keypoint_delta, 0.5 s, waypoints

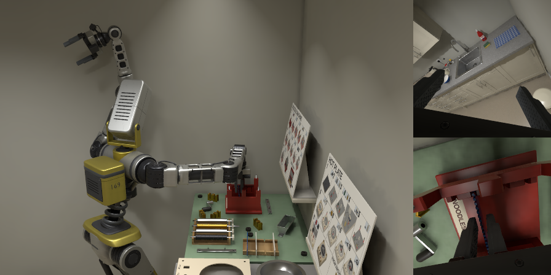R 151 869 1963, 0 100 1, 100 0 -4, 15. L -602 182 1933, -89 42 -20, 21 75 63, 110. Base. Camera 1806, 0 29 96, 100 1 0

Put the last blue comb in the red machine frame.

R501483496500501499500501499 L500500500 B500500500
